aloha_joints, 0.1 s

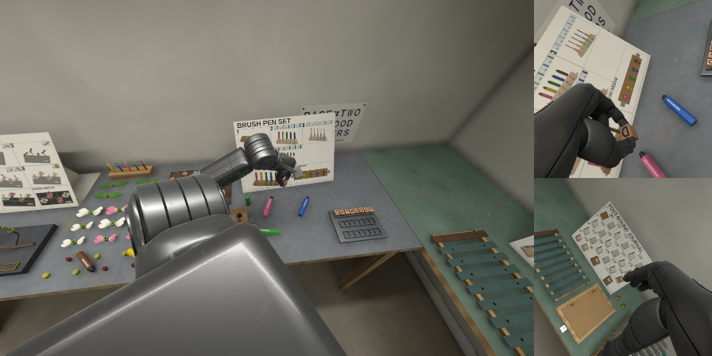R joints -7 119 22 99 109 -63 21, 442 -411 481, 0 0 -100, 100 0 0, 96, tips 15 -12 123, 21 106 124, 4 106 125, -13 107 122, -28 104 102. L joints -18 44 21 135 33 -86 33, 322 394 166, 0 0 -100, -95 -31 0, 5, tips 15 -32 123, 16 -61 125, 7 -45 63, -10 -42 56, -22 -42 51. Torso joints 380. Base. Head 57 48. Camera 33 65 670, 37 55 -75, 83 -55 0
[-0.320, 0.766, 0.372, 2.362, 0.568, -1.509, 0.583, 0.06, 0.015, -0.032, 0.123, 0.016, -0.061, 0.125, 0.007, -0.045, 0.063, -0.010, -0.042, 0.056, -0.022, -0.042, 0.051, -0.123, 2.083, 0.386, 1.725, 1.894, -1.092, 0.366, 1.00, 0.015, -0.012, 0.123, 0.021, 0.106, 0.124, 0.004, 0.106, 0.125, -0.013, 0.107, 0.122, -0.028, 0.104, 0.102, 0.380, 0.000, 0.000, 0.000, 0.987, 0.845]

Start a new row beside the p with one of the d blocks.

[0.027, 0.701, -0.013, 2.313, 0.338, -1.710, 0.781, 0.00, 0.019, -0.063, 0.110, 0.022, -0.031, 0.111, 0.007, -0.045, 0.062, -0.010, -0.042, 0.056, -0.021, -0.041, 0.051, -0.124, 2.082, 0.385, 1.725, 1.895, -1.091, 0.365, 1.00, 0.015, -0.012, 0.123, 0.021, 0.106, 0.124, 0.004, 0.106, 0.125, -0.013, 0.107, 0.122, -0.028, 0.104, 0.102, 0.381, 0.000, 0.000, 0.000, 0.986, 0.845]
